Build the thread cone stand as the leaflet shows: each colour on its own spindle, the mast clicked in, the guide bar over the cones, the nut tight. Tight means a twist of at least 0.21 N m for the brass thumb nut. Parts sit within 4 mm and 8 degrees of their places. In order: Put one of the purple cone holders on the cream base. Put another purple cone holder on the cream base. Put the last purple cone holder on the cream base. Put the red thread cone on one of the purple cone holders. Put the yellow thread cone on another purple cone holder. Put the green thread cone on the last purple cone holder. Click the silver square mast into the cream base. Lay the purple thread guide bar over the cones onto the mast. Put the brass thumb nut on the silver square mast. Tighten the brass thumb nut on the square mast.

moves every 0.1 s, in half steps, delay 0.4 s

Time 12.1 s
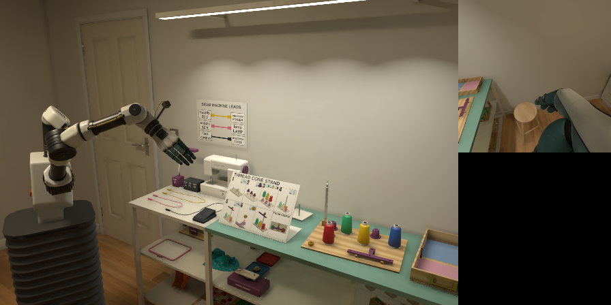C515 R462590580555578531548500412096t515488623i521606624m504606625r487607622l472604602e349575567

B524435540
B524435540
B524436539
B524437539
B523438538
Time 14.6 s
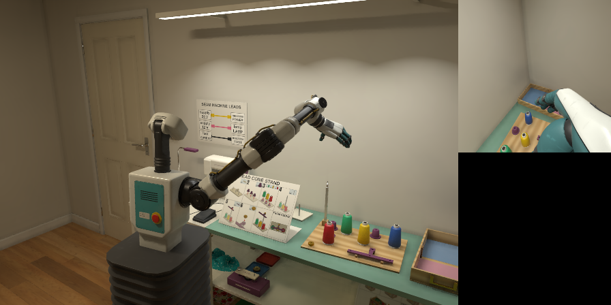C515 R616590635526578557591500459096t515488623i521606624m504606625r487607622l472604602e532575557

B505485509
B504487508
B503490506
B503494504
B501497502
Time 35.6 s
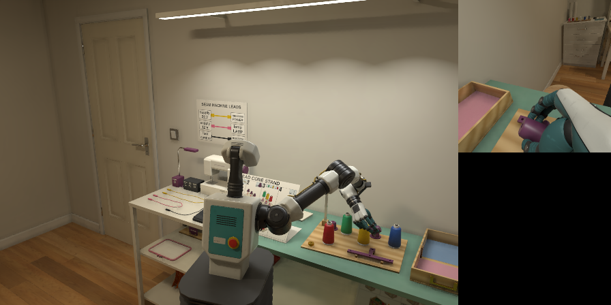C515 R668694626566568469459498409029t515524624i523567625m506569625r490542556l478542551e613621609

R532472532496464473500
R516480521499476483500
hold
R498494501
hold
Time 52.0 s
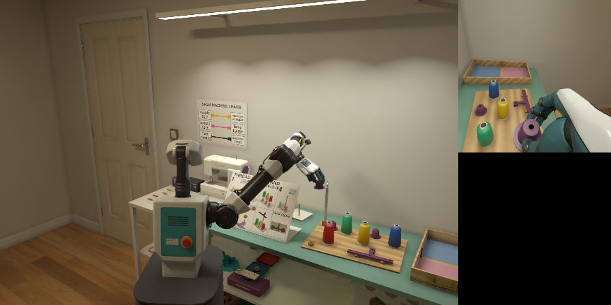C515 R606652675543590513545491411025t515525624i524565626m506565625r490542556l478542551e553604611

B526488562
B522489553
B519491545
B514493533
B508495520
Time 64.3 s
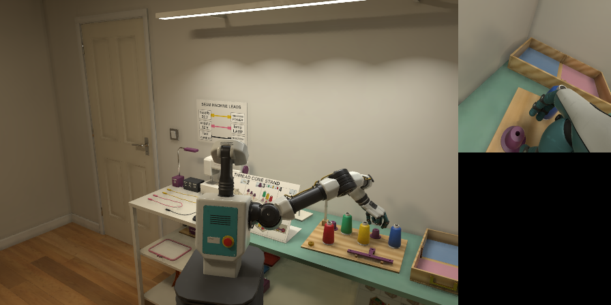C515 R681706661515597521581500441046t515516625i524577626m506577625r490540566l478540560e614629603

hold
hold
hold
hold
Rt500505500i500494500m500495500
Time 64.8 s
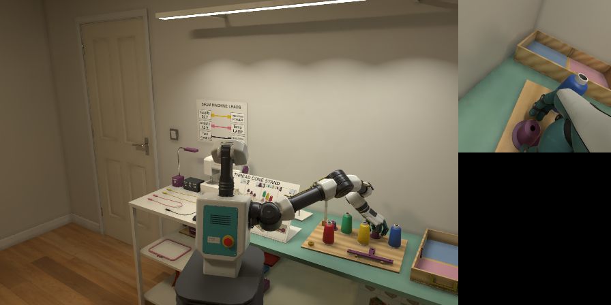C515 R683717664515597521581500441046t515516625i524577626m506577625r490540566l478540560e613633610

R497498499
Rt500505500i500494500m500495500
Rt500505500i500494500m500495500
Rt500504500i500494500m500495500
Rt500504500i500494500m500495500
Rt500505500i500493500m500495500
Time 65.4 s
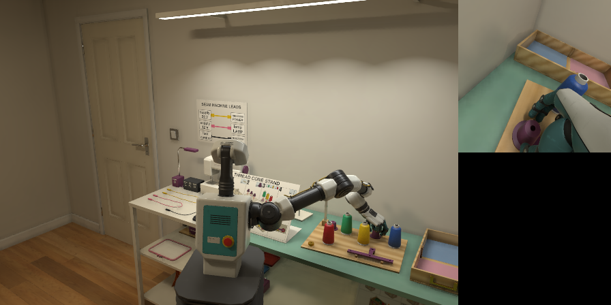C515 R683717664515596521581500441039t515519625i524573626m506574625r490540566l478540560e613633610

Rt500500499i500499500m500495500
Rt501509498i499495498m500497499r500500499l501500499
Rt501518495i499492497m500495497r500500497l501500498
Rt502525493i498489496m500492496l501500497
Rt502523494r500500497
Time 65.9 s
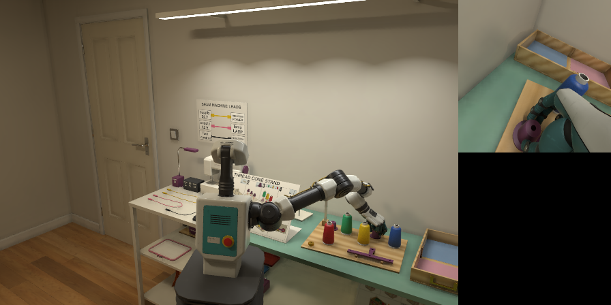C515 R683717664515596521581500441028t515523625i524566626m506567626r490540566l478540560e613633610

Rm500490496r500500497l500500498
Rr500500497l500500498
Ri499488497r500500497l500500498
Rr500500497l501501498
hold
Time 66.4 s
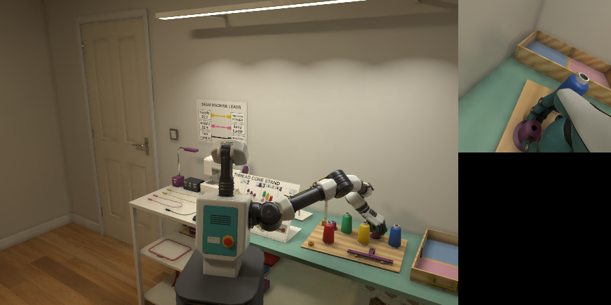C515 R683717664515596521581500441025t515525624i524565625m506567625r490540563l479540557e613633610

Rr500501498l500501498
R497486499
R497464499
R496436499r500501498l500501498
R494414502
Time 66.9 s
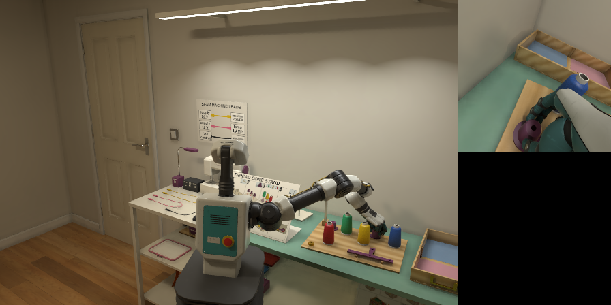C515 R683717664515596521581500441025t515525624i524564626m507567625r490540559l479540554e613633610

R495396512500498494500
R496386528500496487500t503522493r499502499
R493380538501494483500
R488378542502494480500
R486382536502494480500
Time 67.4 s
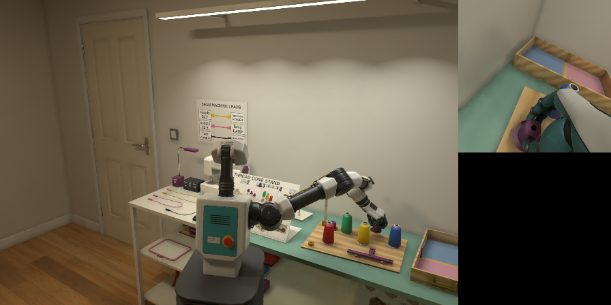C515 R682706664515596522581500441025t515525624i525564626m507567625r490541556l478542551e613629607

R486392530503494482500
R486410523503496484500
R488432516503498489500
R492456509500498494500
hold
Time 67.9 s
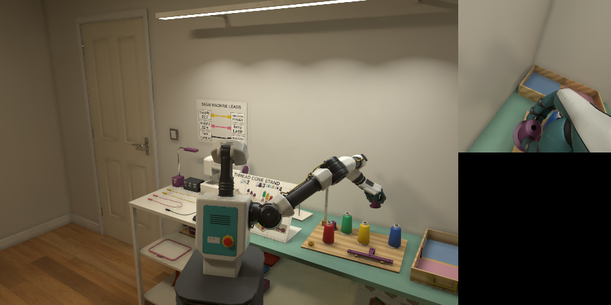C515 R681676674528593524583489445025t515525624i525564626m507567625r490543556l478542551e606616609

R497492499501500497500
Rt504521494m499490496
hold
R495496497500500500500
B503505501
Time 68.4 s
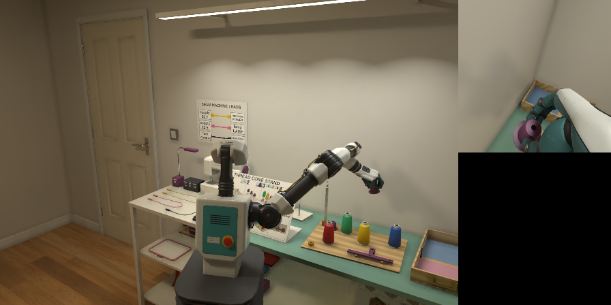C515 R680662678535590525583483447025t515525624i525564626m507567625r490543556l478542551e601611610

B508514504
B513524506
B518533509
R492494502t501522494 B522540511
B526547513
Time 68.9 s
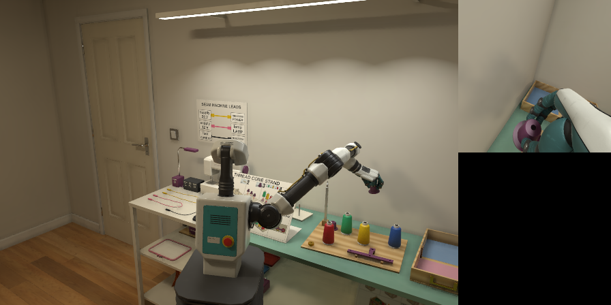C515 R680662678535590526583483447025t517525624i525565626m506566625r490543556l478542551e601610611

B529552515
B531556516
B532558516
B532558516
B530556515
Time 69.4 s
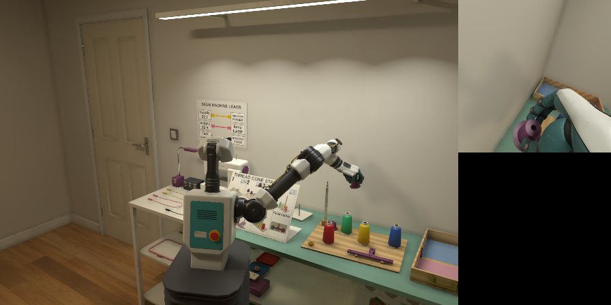C515 R659662699535590527585482450025t516525624i524564626m506566625r490543556l478542551e583610629

B528553514
B526546513
B523540511
B518532509
B513524507
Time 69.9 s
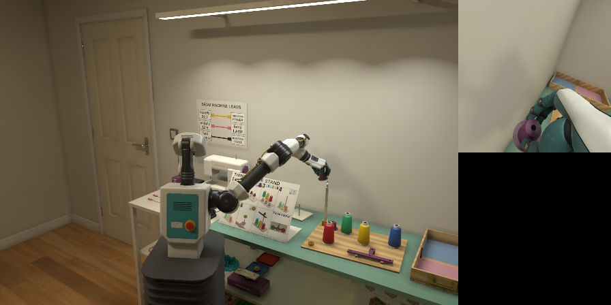C515 R624662732533590529588482455025t516525624i524564626m506566625r490543556l478542551e553610657

B507514504
hold
hold
hold
hold
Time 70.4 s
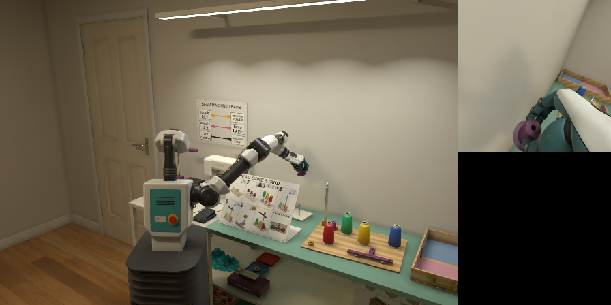C515 R601662753532590530589482459025t516525624i524564626m506566625r490543556l478542551e533611674

hold
hold
hold
hold
R488514492501504504500
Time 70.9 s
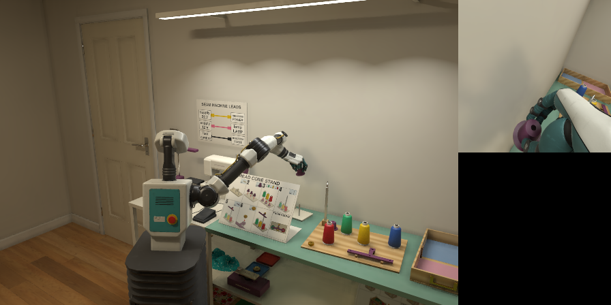C515 R600662753531590531589483459025t516525624i524564626m506566625r490543556l478542551e532611675

R475534486501510508500
R460556476500518514500
R448572466501522518500
R438582458499528520500t501522494i497488496m500491497
R435584450497530519500
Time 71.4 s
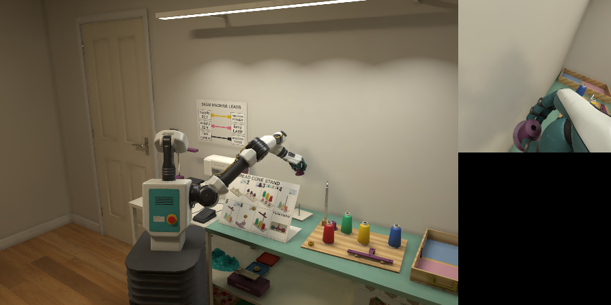C515 R599663753531590530589483458025t516525624i524564626m506566625r490543556l478542551e532611675

R435576450495528517500
R439564453494526515500
R453546461496520511500
R465530471497514507500
R481512485499508504500
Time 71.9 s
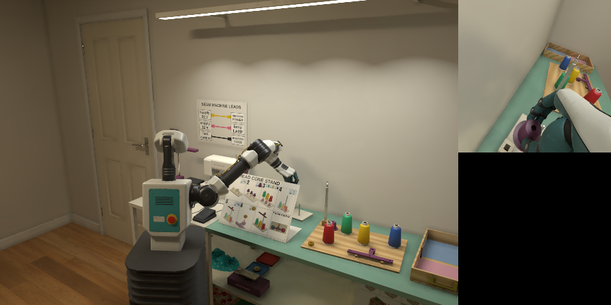C515 R586682744523594525580496440025t515525624i523564626m507566625r490543556l478542551e534613674

R493500493
hold
hold
R512498510
R526502522
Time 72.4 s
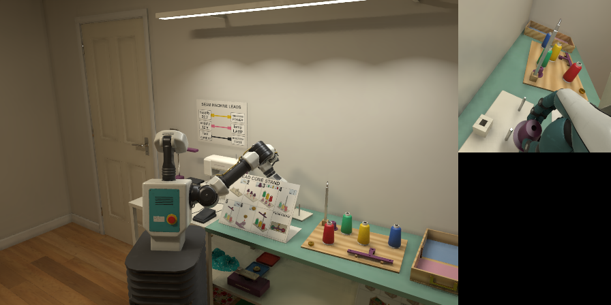C515 R575694735519596519570500428025t515525624i523564626m507566625r490543556l478542551e535615674

R529508526
R524512520
R514516510
R504520501
R498530498
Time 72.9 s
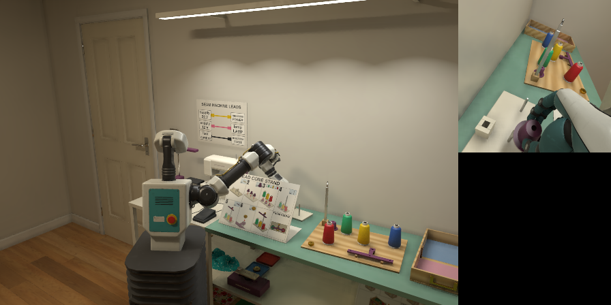C515 R578695738518597518569500428025t515525624i523564626m507566625r490543556l478542551e535616677

R497542496
R498552498
R498556498
R498550498
R497538496
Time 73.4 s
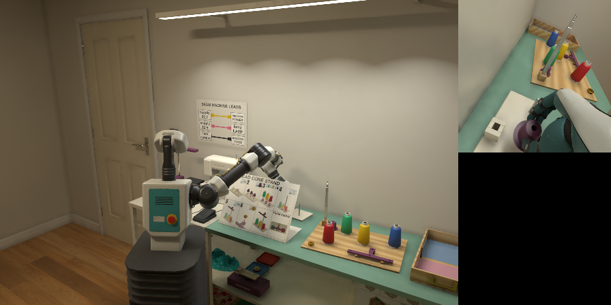C515 R582701741518597518569500428025t515525624i523564626m507566625r490543556l478542551e534620682

R497518496
R497504496
hold
hold
Rt502511497i499494498m500495498
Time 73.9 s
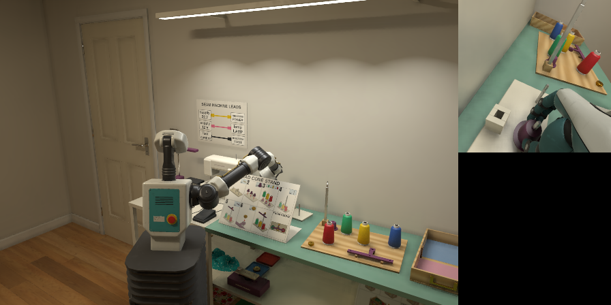C515 R582715741519597518569500428025t515525624i523564626m507566625r490543556l478542551e535625687

R498496498t500501500i500499500m500499500
Rt500498500i500502500m500502500
Rt500496500i500504500m500504500
Rt500491500i500513500m500511500r500499502l500499501
Rt500491500i500513500r501497503l501497503
Rt500496500i500508500m500506500r500498506l500499504
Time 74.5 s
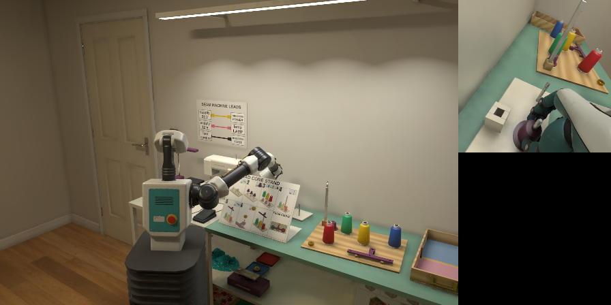C515 R582716741518597518569500428027t515524624i523565626m507567625r490543556l478542551e535626687

Ri500501500r500499504l500499503
Rl500499506
Rt500501500r500500502
Rr500500502l501500504
Rr500500502
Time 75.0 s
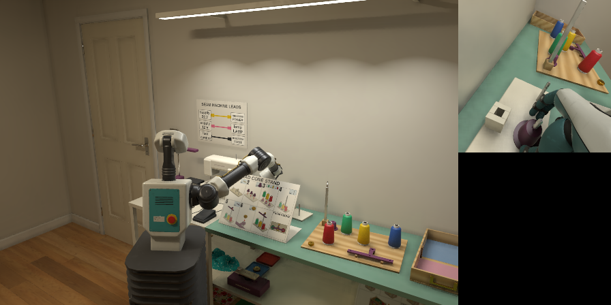C515 R582716741518597518569500428048t515515625i523579626m507578625r490540559l478540553e535626687

R495482495r500500502
R490460489r500500502
R487436486498498500500r500500502
R489418484496494501500
R504414485490482502500
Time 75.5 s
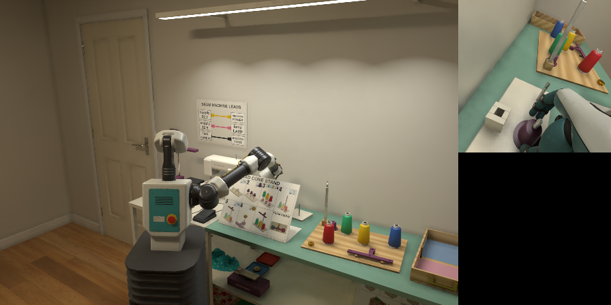C515 R582716741518597518569500428046t515516624i523577626m507578625r490540563l479539559e535626687

R529422491481466505500
R541438493477462506500
R539452493479466506500
R525466494484476503500
hold
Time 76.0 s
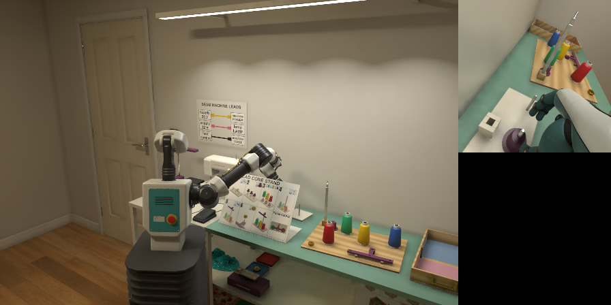C515 R580700738517597516574499432046t515516624i523577626m507578625r490540566l479539560e536618678

hold
hold
hold
B500500499
B499499489
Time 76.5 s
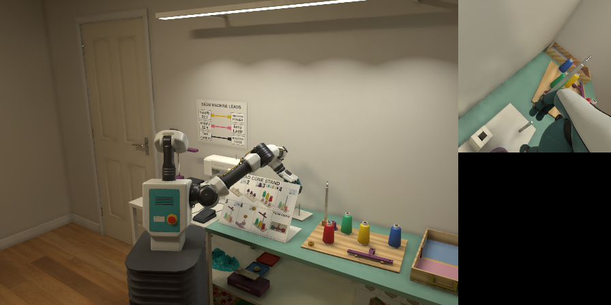C515 R588690736510599504588493453046t515516624i523577626m507578625r490540566l479539560e537617674

B496497471
B494495456
R500494492 B493494451
B494495457
B496497471
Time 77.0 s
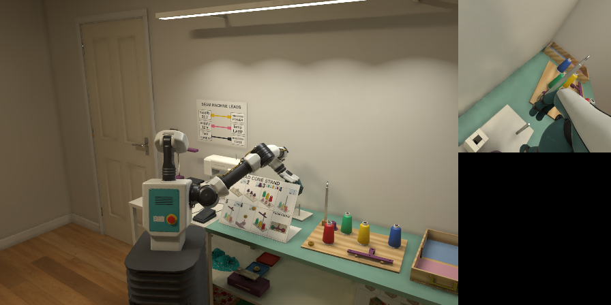C515 R591690733511599504587492451046t515516624i523577626m507578625r490540566l479539560e538617672

hold
hold
hold
hold
hold
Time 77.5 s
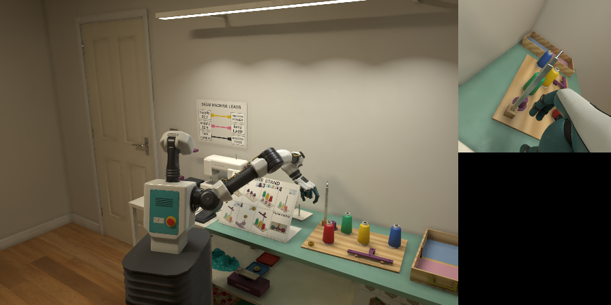C515 R606690704511599503579493439046t515516624i523577626m507578625r490540566l479539560e544617651

hold
hold
hold
R509502478498492511500
R522510454496484525500
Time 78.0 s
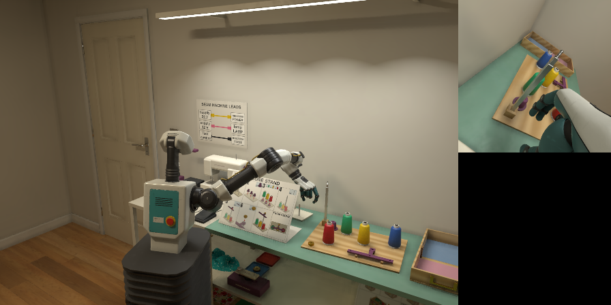C515 R605690704511599502579493439046t515516624i523577626m507578625r490540566l479539560e544617651

R535520435497476533500
R542528431498472532500
R561532437502474518500
R577532448505476502500
R581526470505464490500
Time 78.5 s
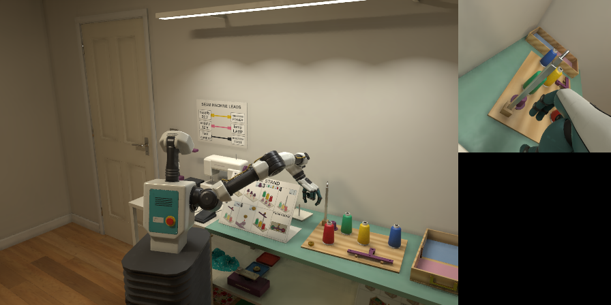C515 R608692699499600501584501446046t515516624i523577626m507578625r490540566l479539560e547620646

R576518487503450484500
R561510500502452480500
R544504504500466483500
R522498503500482487500
R504496501500492494500
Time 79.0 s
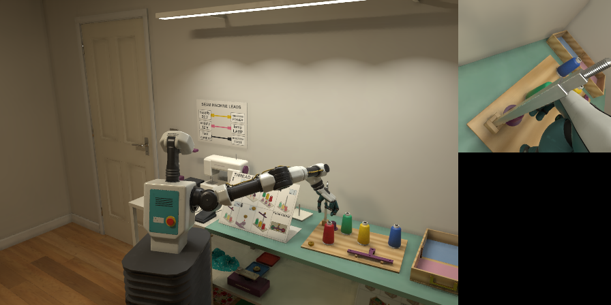C515 R626700687491600501596509472046t515516624i523577626m507578625r490540566l479539560e554634634

hold
hold
hold
hold
hold
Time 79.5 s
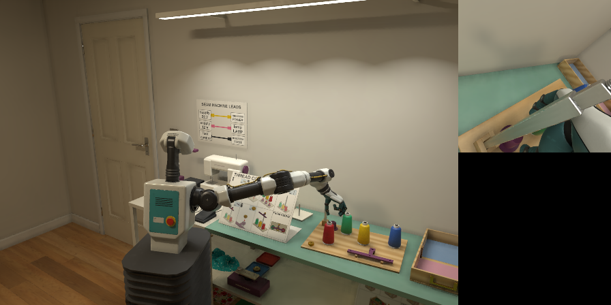C515 R635702687500600500600500493046t515516624i523577626m507578625r490540566l479539560e555638632

R493496498
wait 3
R495512498
R495530498
R495546498501500502500
R496550499
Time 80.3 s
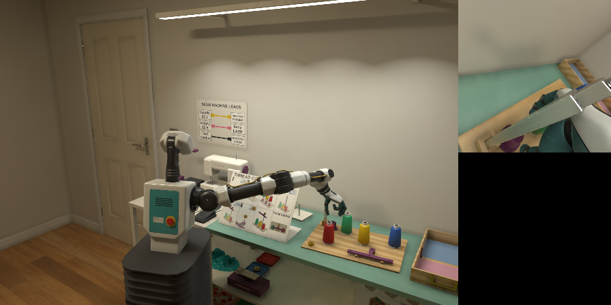C515 R635702687500600500600500493046t515516624i523577626m507578625r490540566l479539560e555638631

R497546497
R495534498
R495516498
hold
hold
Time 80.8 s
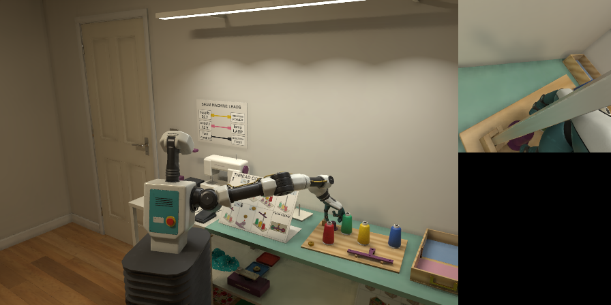C515 R635713688499600500600501493046t515516624i523577626m507578625r490540566l479539560e556640633

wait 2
Rt500505500i500493499m500495500
hold
Rt500505500i500494500m500495500
Rt500504500i500496500m500495500
Rt500504500i500496500m500495500
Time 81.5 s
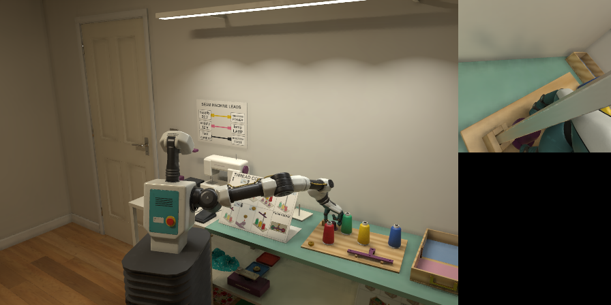C515 R635716688499600500600501493046t515516624i523577626m507578625r490540566l479539560e556642635

Rt500504500i500495500m500495500
Rt500505500i500495500m500495500
Rt500500499i500501500m500495500
Rt500502500i500498500m500499500
Rt501510498i499495499m500497499r500500499l500500499
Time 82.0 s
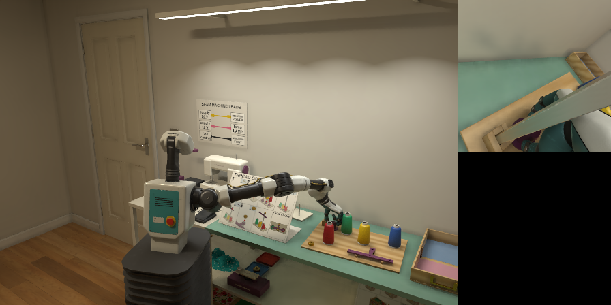C515 R635716688499600500600501493030t515523625i524568625m507569625r490540566l479539560e556642635

Rt502519496i499491498m499494497r500500497l500500497
Rl501500497
Ri499490497m499493497r500500497
Rr500500497l501501498
Rt501517495l500500498
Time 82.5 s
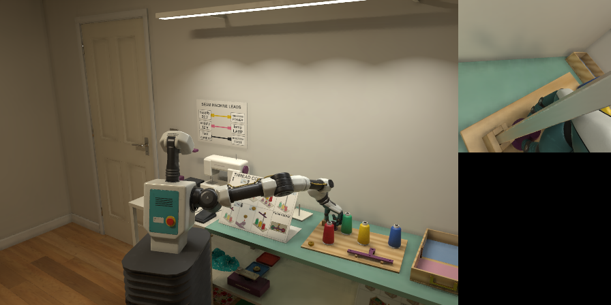C515 R635716688499600500600501493027t515524625i524566626m507566625r490540565l479539559e556642635

R495498498t501518495m500493498r500500497l500500498
Rl500500498
Rt502519495i498489497r500501497l500501498
R494494496t502521494i498488497m500491497l500501498
R494474496t502522493i498487496r500501498l500501498
R494446496r500501498l500501498
R485412494m500491496
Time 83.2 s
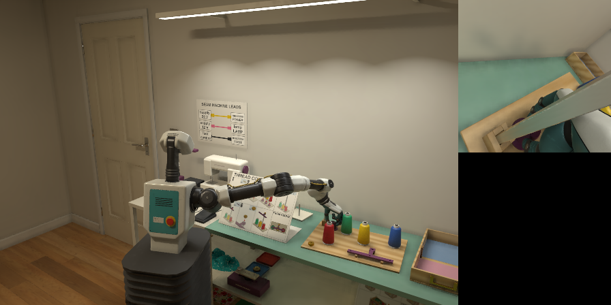C515 R635717688500600500600500493025t515526624i524566626m506565625r490540559l479540554e556642635

R473392490r499501499
R462394488
R457406485500502500500
R447410487
R432402492
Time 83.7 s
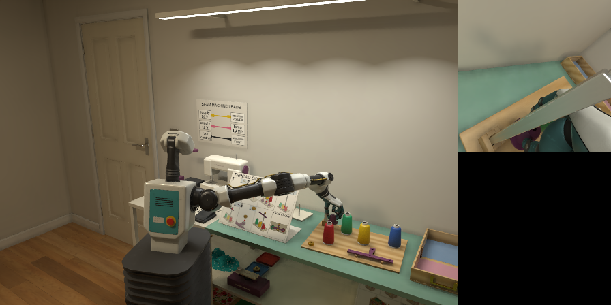C515 R634704687500600500600500493025t515526624i524566626m506565625r490542556l478542551e556640631

R420406507
R417444535498502501500
R418488564
R428526586498502501500
R440550595
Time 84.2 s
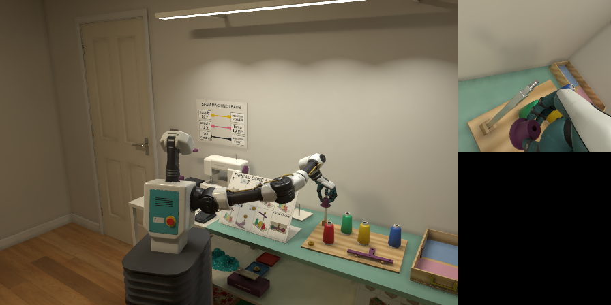C515 R621679685500600501600500492025t515526624i524566626m506565625r490542556l478542551e555641619

R449564596501502502500
R455566592
R464554574503502501500
R474538553
R483520529
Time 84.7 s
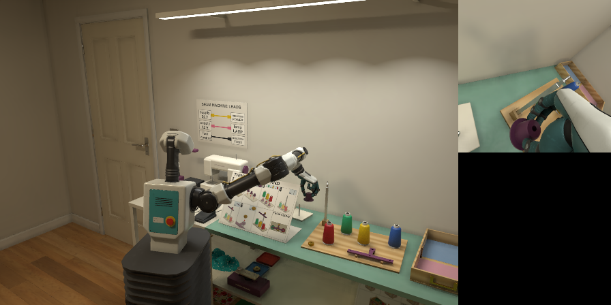C515 R603683704500600499600500491025t515526624i524566626m506565625r490542556l478542551e549621630

R491506511
hold
hold
hold
hold
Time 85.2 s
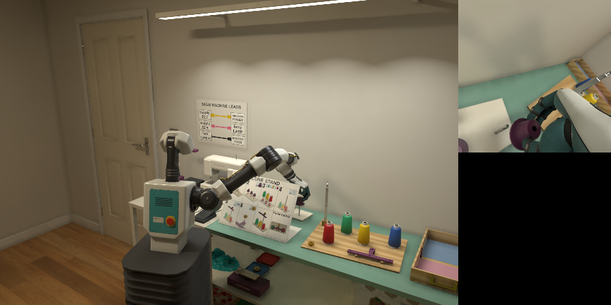C515 R596694719500600500599500489025t515526624i524566626m506565625r490542556l478542551e543616652

R499496498
R501496497
hold
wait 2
R500498519
R500504538
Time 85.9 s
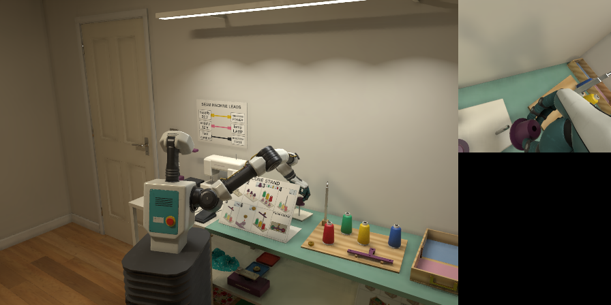C515 R596694719499600500599501490025t515526624i524566626m506565625r490542556l478542551e543616652

R500512538
R499520522
R498528507
R497536499
R497550497
R497562497
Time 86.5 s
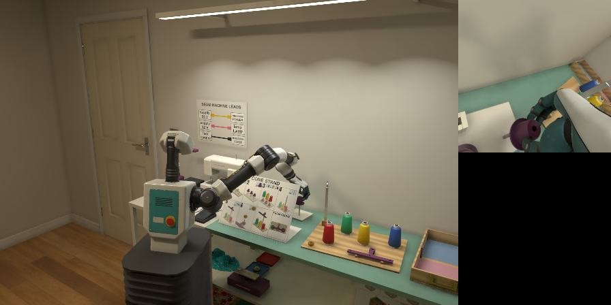C515 R597696725499600500599501490025t515526624i524566626m506565625r490542556l478542551e541617660

R497562499
R497548499
R497524499
hold
R497496497
